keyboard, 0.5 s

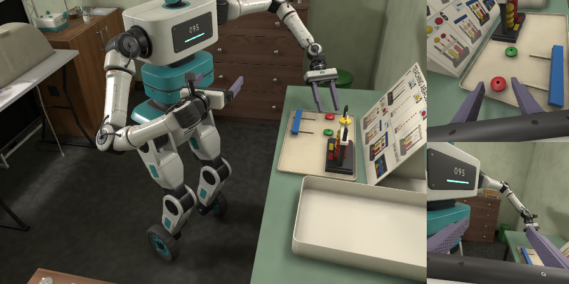R -10 535 1094, 35 7 93, 94 -3 -35, 128. L 429 804 1320, 12 66 -74, -99 0 -16, 59. Base. Camera 1645, -3 58 81, 100 6 0

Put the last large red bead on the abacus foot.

L> d3 f17 s18 x30
